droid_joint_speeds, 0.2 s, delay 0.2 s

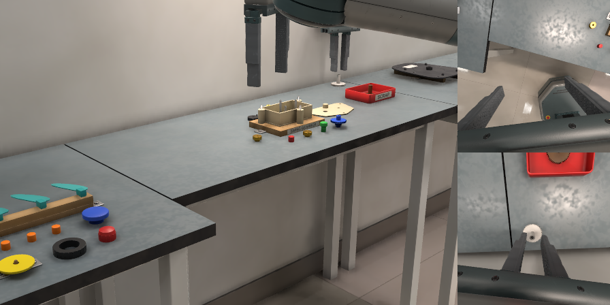R joints 90 55 -93 48 -87 88 -153, 678 -640 62, -1 1 -100, 56 83 1, 30. L joints 106 48 -88 108 105 -100 62, 560 258 229, 0 0 -100, 0 -100 0, 128. Torso joints 561. Camera 91 1384 491, 42 -85 -33, -90 -44 -1

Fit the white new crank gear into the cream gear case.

[0.00, -0.01, 0.00, -0.01, 0.00, 0.00, -0.01, 0.76, 0.00, 0.00, 0.00, 0.00, 0.00, 0.00, 0.00, 0.00, 0.000]
